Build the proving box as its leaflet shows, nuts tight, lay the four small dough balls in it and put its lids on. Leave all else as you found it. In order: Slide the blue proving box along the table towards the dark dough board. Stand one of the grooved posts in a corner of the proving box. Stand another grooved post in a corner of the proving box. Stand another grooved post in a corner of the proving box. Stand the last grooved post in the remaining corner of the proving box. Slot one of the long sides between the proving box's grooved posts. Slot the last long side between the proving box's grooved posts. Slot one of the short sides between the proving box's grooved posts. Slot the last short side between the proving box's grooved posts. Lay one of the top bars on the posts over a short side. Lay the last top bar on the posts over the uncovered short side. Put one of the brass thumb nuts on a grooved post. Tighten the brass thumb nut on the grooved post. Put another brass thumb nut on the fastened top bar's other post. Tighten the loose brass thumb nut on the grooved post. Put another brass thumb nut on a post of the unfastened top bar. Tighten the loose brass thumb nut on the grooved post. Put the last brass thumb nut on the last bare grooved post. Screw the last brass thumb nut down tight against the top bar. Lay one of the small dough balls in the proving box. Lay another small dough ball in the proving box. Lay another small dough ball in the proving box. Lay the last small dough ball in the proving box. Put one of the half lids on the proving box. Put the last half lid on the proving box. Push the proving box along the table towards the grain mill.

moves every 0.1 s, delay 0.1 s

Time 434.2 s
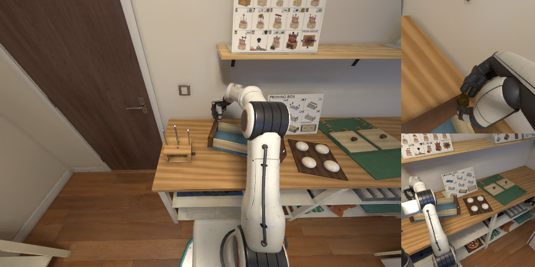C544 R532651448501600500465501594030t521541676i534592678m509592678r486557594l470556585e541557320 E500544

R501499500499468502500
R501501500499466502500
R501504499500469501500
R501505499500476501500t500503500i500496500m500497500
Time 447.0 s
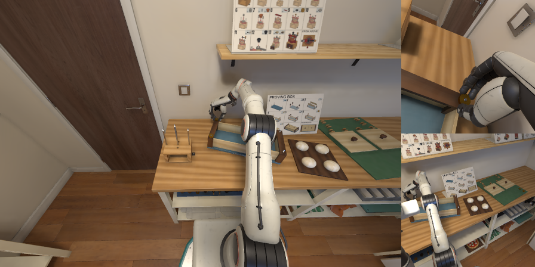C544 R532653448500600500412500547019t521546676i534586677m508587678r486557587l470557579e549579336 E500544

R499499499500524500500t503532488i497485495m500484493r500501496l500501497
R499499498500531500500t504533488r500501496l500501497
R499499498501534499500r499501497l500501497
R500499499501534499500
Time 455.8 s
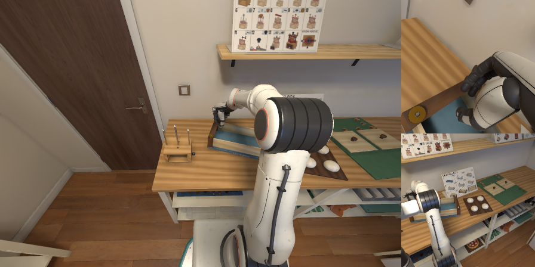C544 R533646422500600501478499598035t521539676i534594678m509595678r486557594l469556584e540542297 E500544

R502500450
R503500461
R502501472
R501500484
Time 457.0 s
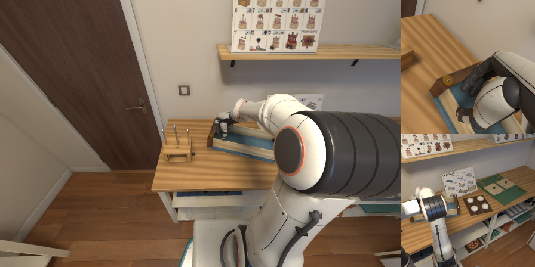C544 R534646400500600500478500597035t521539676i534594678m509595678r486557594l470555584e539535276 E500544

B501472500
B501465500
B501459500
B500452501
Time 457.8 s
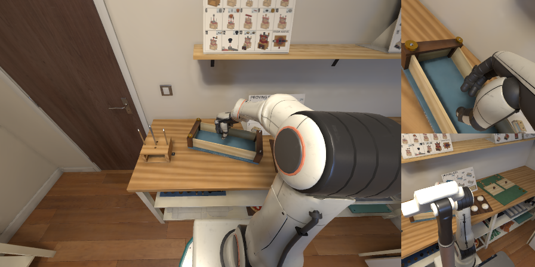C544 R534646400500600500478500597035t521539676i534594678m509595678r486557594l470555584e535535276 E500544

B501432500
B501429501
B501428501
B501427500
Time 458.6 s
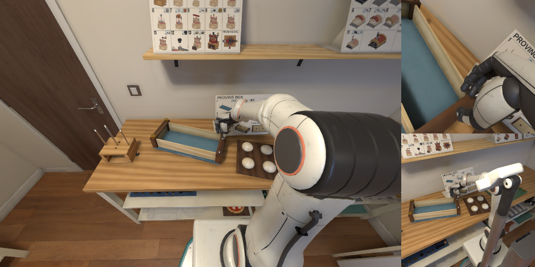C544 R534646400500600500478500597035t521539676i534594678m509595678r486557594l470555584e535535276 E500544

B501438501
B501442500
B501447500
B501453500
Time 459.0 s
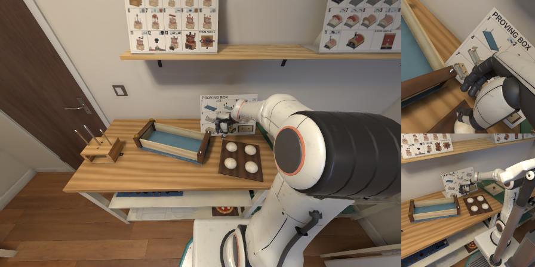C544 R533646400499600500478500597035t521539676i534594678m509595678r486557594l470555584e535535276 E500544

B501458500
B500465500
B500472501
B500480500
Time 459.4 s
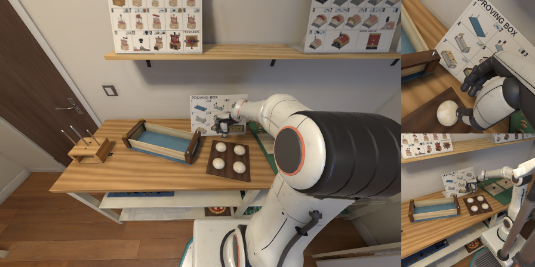C544 R533646400499600500478500597035t521539676i534594678m509595678r486557594l470555584e537535276 E500544

B501487500
hold
hold
hold
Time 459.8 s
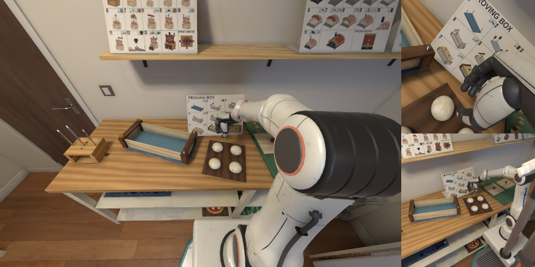C544 R533646400499600500478500597035t521539676i534594678m509595678r486557594l470555584e538535276 E500544

hold
hold
R513500497500501500500t500495501i500505500m500505500
R526501495500502500500
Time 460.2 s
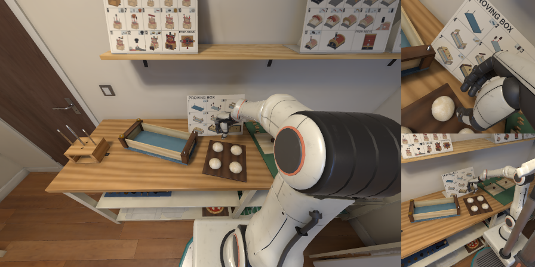C544 R534646399500600500478500597035t521538676i534595678m509595678r486557594l470555584e539535276 E500544

R542502493500503500500t500496500
R554504492500504500500
R563504490500505500500
R567505489500506500500
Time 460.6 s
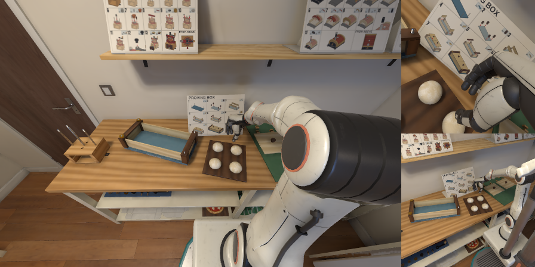C544 R553647396499600500483500598044t521534677i534599678m509599678r486557594l470555584e541535276 E500544

R567504490500506499500
R567505490500505499500
R568505489499505499500
R568505489499506499500
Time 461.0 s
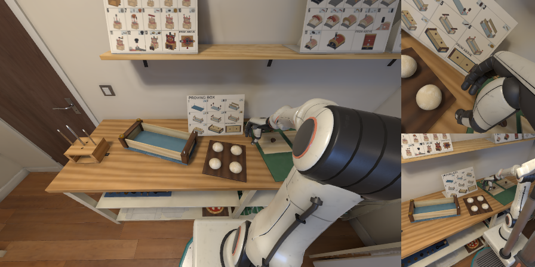C544 R582650391499600500491499600045t521534677i534599678m509599678r486557594l470555584e547536278 E500544

R567504490500506499500
R567505489500506499500
R566505489499505498500
R566504490499505498500
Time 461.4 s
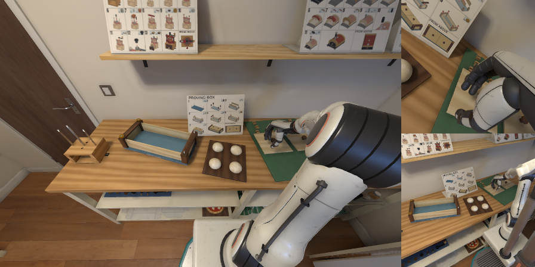C544 R611652386498600500499500600045t521534677i534599678m509599678r486557594l470555584e556539283 E500544

R566504490500506499500
R566504490500506499500
R567504489500506498500
R567504490500506498500
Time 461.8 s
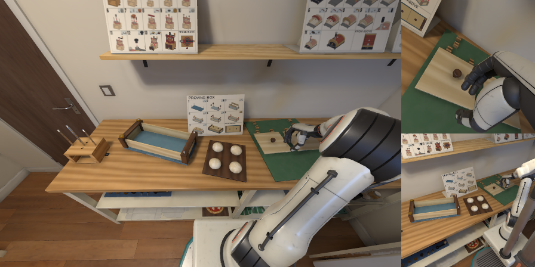C544 R640654382498600500507500600045t521534677i534599678m509599678r486557594l470555584e570545288 E500544

R567504490500505499500
R567504490500505499500
R566504490501506498500
R566504490501506498500
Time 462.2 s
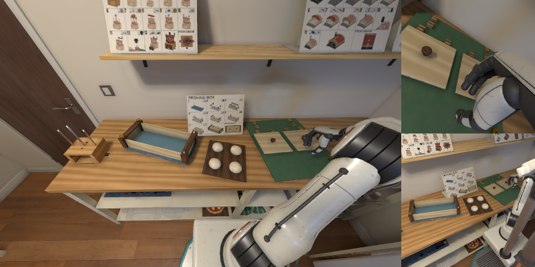C544 R669656377498600499515501599045t521534677i534599678m509599678r486557594l470555584e586555291 E500544

R563504490500506498500
R560504491500506499500
R552505493501505499500
R545508494501504498500
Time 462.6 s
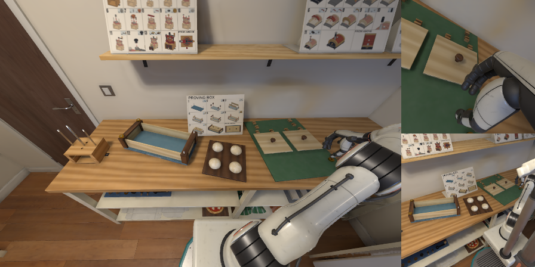C544 R696658372498600499523501597045t521534677i534599678m509599678r486557594l470555584e602572293 E500544

R535512495
R520517498500502498500
R507518500
R500510501
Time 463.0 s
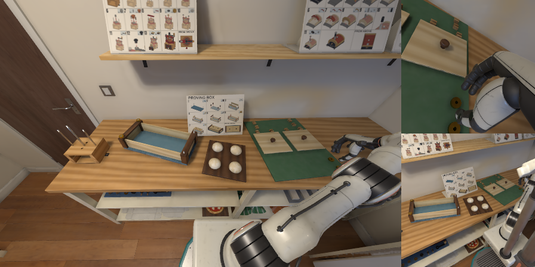C544 R709665370499600500526501597045t521534677i534599678m509599678r486557594l470555584e611590294 E500544

hold
hold
hold
hold
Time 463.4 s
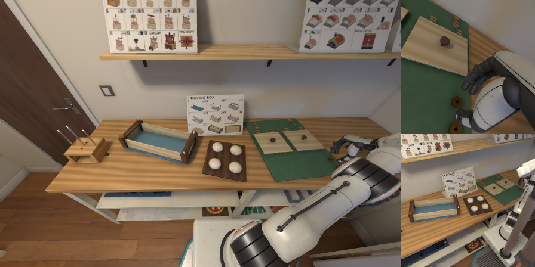C544 R709667370500600500526500596045t521534677i534599678m509599678r486557594l470555584e612590294 E500544

hold
R497499500
hold
R498498500
hold
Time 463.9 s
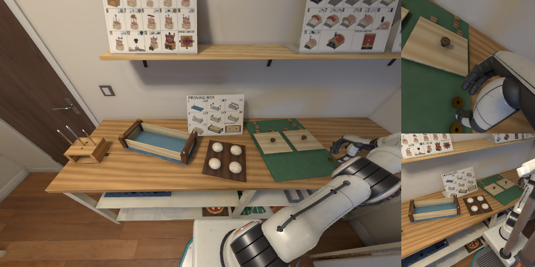C544 R709667370500600500526500596045t521534677i534599678m509599678r486557594l470555584e611589294 E500544

hold
R498507502501499500500
R498515504
R499521503
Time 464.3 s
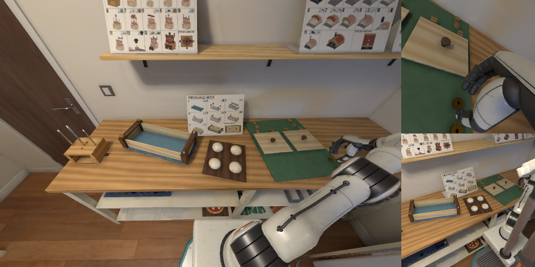C544 R708669371500600500526500597045t521534677i534599678m509599678r486557594l470555584e612590295 E500544

R499520501
R499517499
R499512499
R499504499
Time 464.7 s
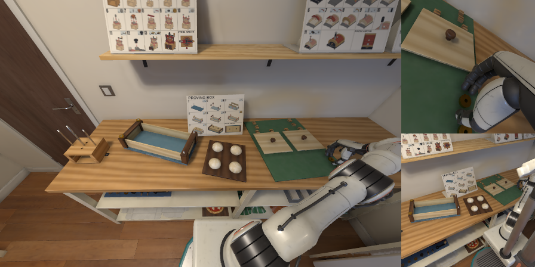C544 R708677372499600500525500597045t521533677i534599678m509599678r486557594l470555584e613594295 E500544

hold
Rm499500500
Rt500503500i500496500m499497500
Rt500505500i500494500m500495500
Rm500495500
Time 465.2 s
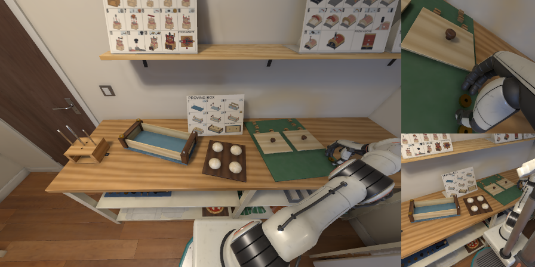C544 R709677372500600501526500597044t521534676i534599678m509599678r486557594l470555584e613594296 E500544

Rt500505500i500494500m500495500
Rt500505500i500494500m500495500
Rt500506500i500494500m500495500
R499503500t500506500i500494500m500495500
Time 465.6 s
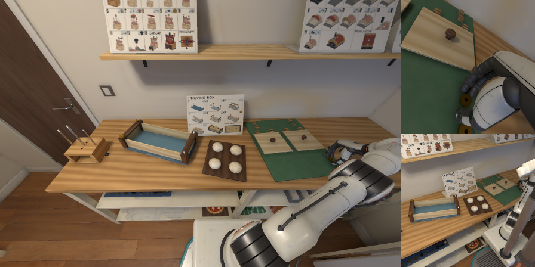C544 R709677372500600500526500597035t522536677i534591678m509592678r486557594l470555584e613594296 E500544

Rt500507500i500494500m500494500
Rt500508500i500494500m500494500
Rt500509499i500493500m500494500
Rt500510499i500493500m500494500
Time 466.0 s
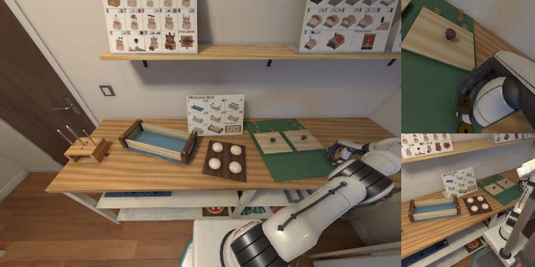C544 R709677372500600500526500597026t522538678i534584679m509586678r486557594l470555584e613594296 E500544

Rt500509498i499497499m500498499
Rt501516496i499496498m500495497r500500497l500500498
Rt501522494i498493497m500493496r500500496l501501496
R499502501t502523493i498491496m499491495r500500496
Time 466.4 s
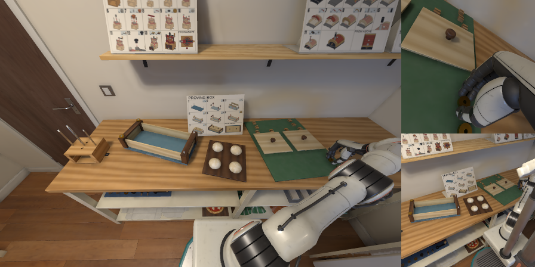C544 R709677372500600500526500597021t522540678i534581679m509583679r486557593l470555584e613594296 E500544

R499496501r500500496l501501496
R499490500r500500496l501501497
R499484500r500501496l501501497
R499484499t501520495m500490496r500501496l500501497
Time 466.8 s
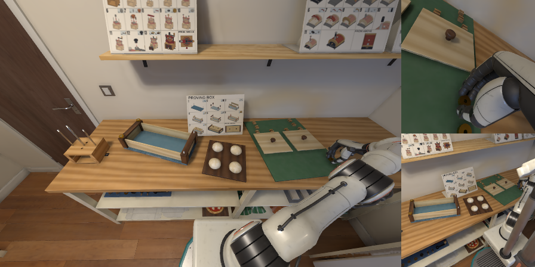C544 R708676372499600500526500597019t522543677i534581678m508584678r486557588l470557579e612593295 E500544

R499490499
Rr500501496l500501497
hold
Rt502520494r499501497l500501497
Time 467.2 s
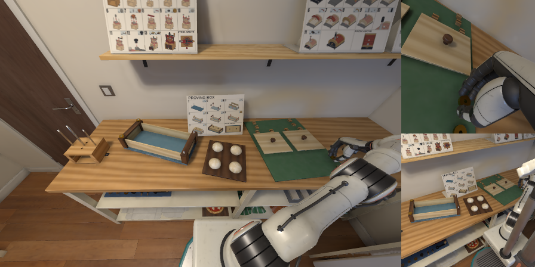C544 R708672372500600501526500597019t521542677i534581678m509584678r486558583l470558575e612592295 E500544

R498497499
R494489499r499502498
R489480500
R476481501500499500500
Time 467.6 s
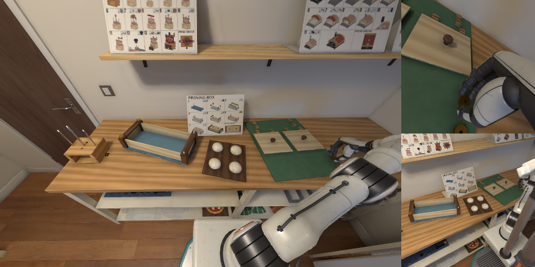C544 R708671372500600501526500597019t521543677i534581678m509584678r486559580l469559572e611590295 E500544

R464490500500498500500
R456494501499498500500
R450493501499498500500
R443492501
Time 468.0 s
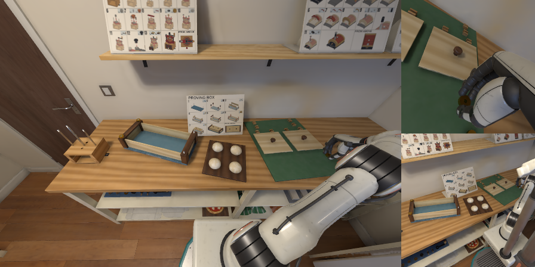C544 R694665372500600501524499597019t521543677i534581678m509584678r485560580l469559572e602573294 E500544

R437492501500498501500
R434491501500497501500
R433492502499496501500
R432492502
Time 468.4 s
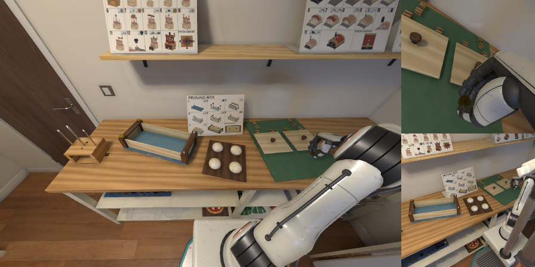C544 R669662374501600501521499598019t521543677i534581678m509584678r485560580l469559572e586555290 E500544

R434492502499497502500
R433491502
R434492502500497501500
R434492502500497501500
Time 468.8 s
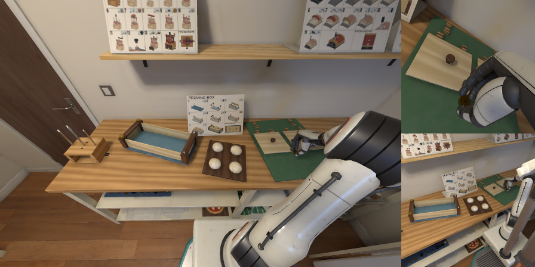C544 R640659375501600500518499598019t521543677i534581678m509584678r485560580l469559572e569543285 E500544

R433492502499497502500
R434492502499497502500
R434492502500497501500
R433491503500497501500
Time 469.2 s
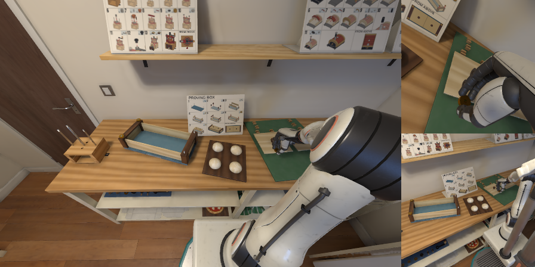C544 R612656377501600500514500599019t521543677i534581678m509584678r485560580l469559572e553537278 E500544

R434491502500497501500
R433492502499497501500
R434492502499497501500
R434492502500497502500
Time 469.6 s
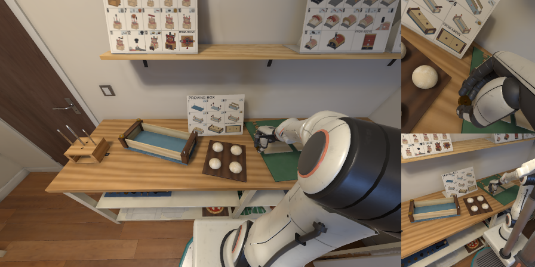C544 R584653378502600500510500599019t521543677i534581678m509584678r485560580l469559572e542534268 E500544

R434492501500497502500
R433492500500497501500
R433491500500497501500
R435491500
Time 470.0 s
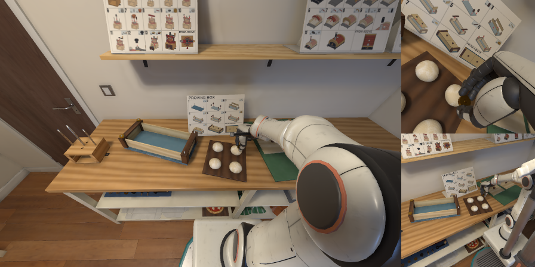C544 R555650379502600500506500600019t521543677i534581678m509584678r485560580l469559572e537533259 E500544

R433491500500498502500
R433492498500497502500
R433492496499497502500
R433492495499497502500
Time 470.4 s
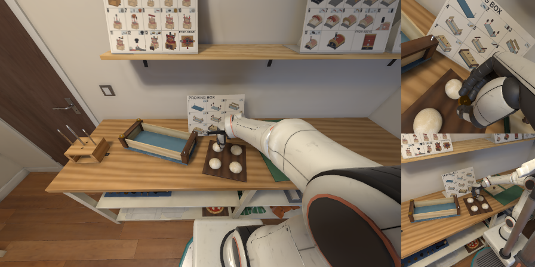C544 R527647379501600500503500600019t521543677i534581678m509584678r485560580l469559572e538533255 E500544

R433492493500497501500
R435492490500497501500t503520495i498490497r500501499
R441494490
R447498491499498502500
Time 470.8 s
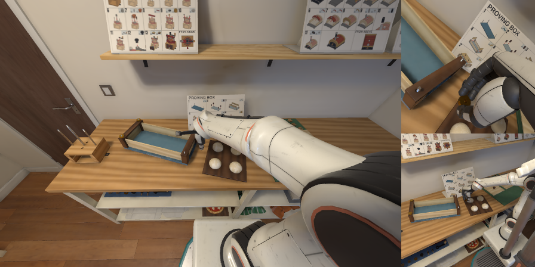C544 R498643377502600501499499600019t521543677i534581678m509584678r485561580l469559572e538533257 E500544

R464506494
R482512497
R495510499
hold
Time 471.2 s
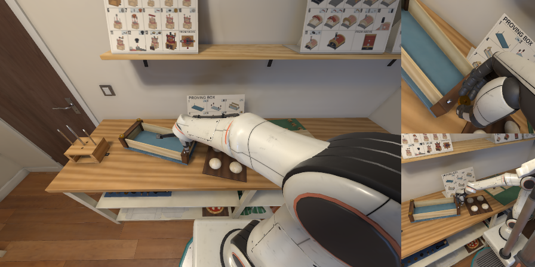C544 R482645374501600500497500600019t522543677i534581678m509584678r486561579l469559572e536533263 E500544

hold
hold
hold
hold
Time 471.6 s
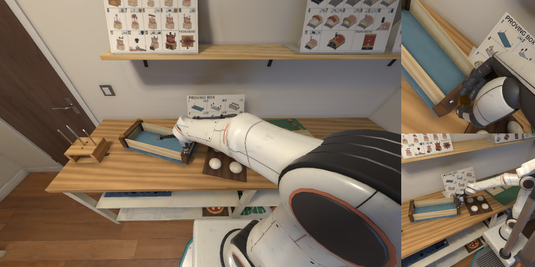C544 R481646374500600500497500600019t522543677i534581678m509584678r486561579l469559572e535533263 E500544

R502499500
R503499500
hold
hold
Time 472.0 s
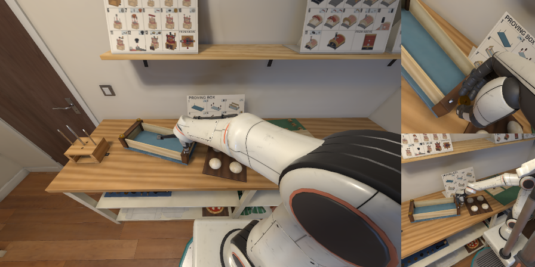C544 R482646374500600500497500600019t522543677i534581678m509584678r486561579l469559572e535533263 E500544

hold
R494501499
R487503499
R487505499501499500500
R492507499
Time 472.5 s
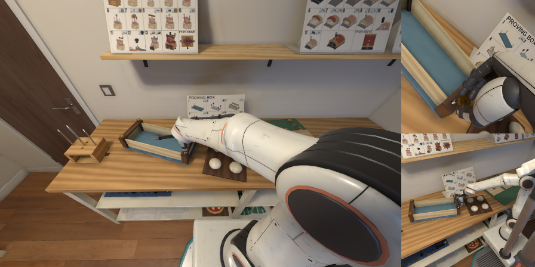C544 R480647374500600500497500600019t522543677i534581678m509584678r486561579l469559572e534533265 E500544

R497507499
R500506500500500500500
hold
R501503499
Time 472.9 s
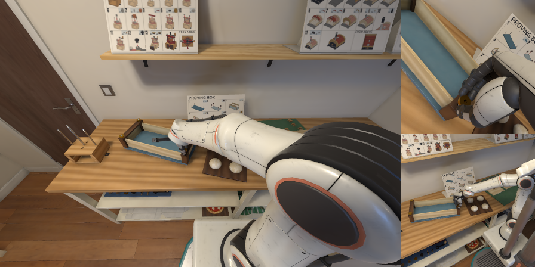C544 R477650374500600500496500600019t522542677i534581678m509584678r486561579l469559572e533534267 E500544

hold
R501501500
hold
R501501500
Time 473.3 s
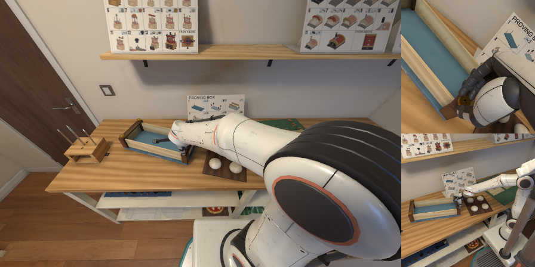C544 R477651374501600500496500600019t522542677i534581678m509584678r486561579l469559572e532534267 E500544

R501504500
R501505500
R501504500500503500500
R501502500500517500500
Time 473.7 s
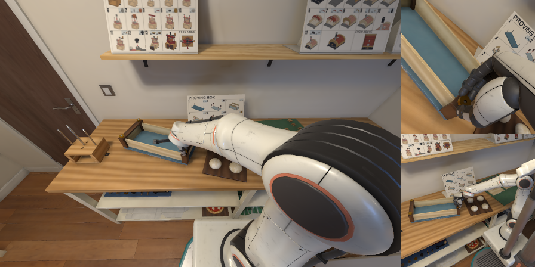C544 R477652374501600500496500600019t522542677i534581678m509583678r486561579l469559572e532534268 E500544

R502502500500532500500
R502502500500542500500
R502501500500547500500
R502501500500550499500
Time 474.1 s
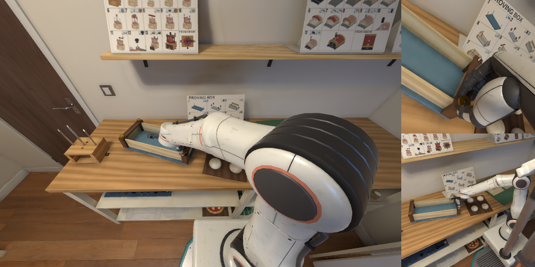C544 R477653374499600500536500593019t521542677i534580678m509583678r486561579l469559572e526535273 E500544

R502501500500552499500
R502501500499552499500
R502501499499552499500
R501501499499553500500
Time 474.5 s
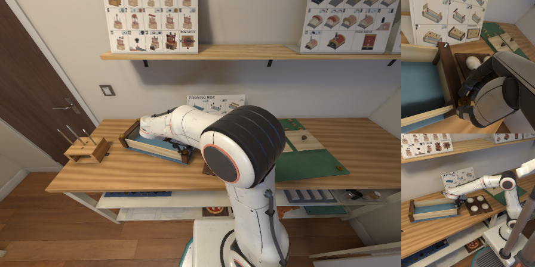C544 R478653374500600501591500542019t521542677i534580678m509583678r486561579l469559572e513541287 E500544

R501501499499553500500
R501501499499553500500
R501501499499553500500
R500501498499552501500
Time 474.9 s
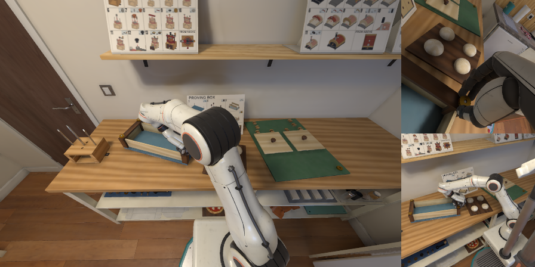C544 R478653373501600501594500465019t520542677i534580678m509584678r486561579l469559572e504552302 E500544

R500501498500552501500
R500501499500552501500
R500501499499552502500t504519495
R500501499499540502500t502509498i499495498m500495498
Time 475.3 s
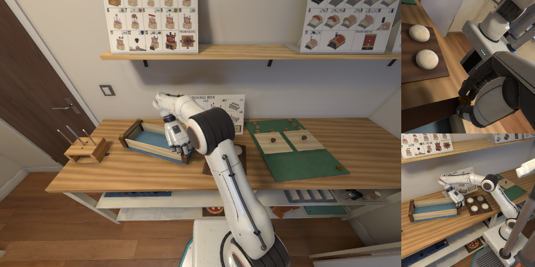C544 R477653373502600501542500409019t521543677i534581678m509584678r486561579l469559572e506559314 E500544

R501501499500522502500t499500500i500499500m500500501
R501500499500509502500t500499500i500501500m500501500
R501498499500502501500t500498500i500502500m500501500
R500496500500487501500t500498499m500502499
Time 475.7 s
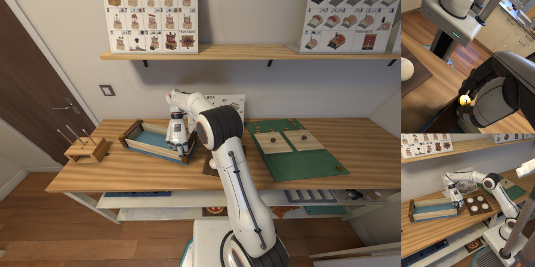C544 R477653373501600500503500400022t520541678i535582679m509585679r486561579l469559572e511559316 E500544

R500493502500467501500t500497500i499503500m500503500
R499493502500453500500i500511499m500507499r500499502l500499502
R499496501500448499500t501500500i499510499r500497509l501497508
R499499499500444499500t501502499m500503499r500498506l501498506
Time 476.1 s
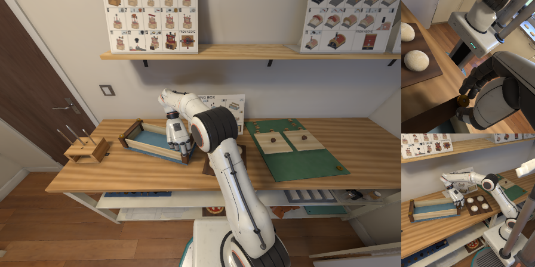C544 R477651373499600500543500410030t520538677i534588679m509590678r486561580l469559572e507559314 E500544

R500499498501444499500i499500500r500499504l502497505
R501498498501444498500m500499500r500498505l501498504
R501498498501445498500t500501500r500497505
R500498498500444499500i500499500r500499504
